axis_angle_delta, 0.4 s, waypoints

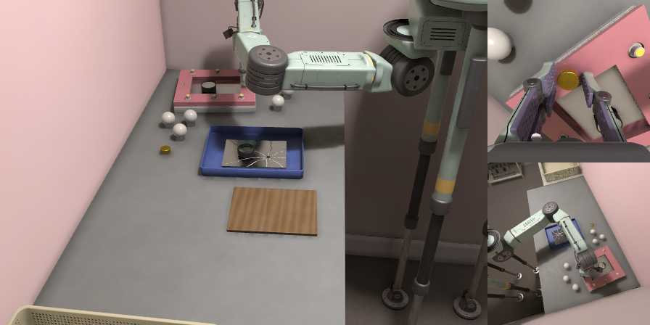R 655 -222 63, 0 0 -100, 48 87 0, 34. Base. Camera 433 1373 860, 12 -81 -57, -99 -14 -2

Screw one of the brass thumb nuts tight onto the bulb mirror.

position: 0.0 0.1 -0.1; rotation: 0.00 0.00 1.00 51.4
base: 0.0 0.0 0.0
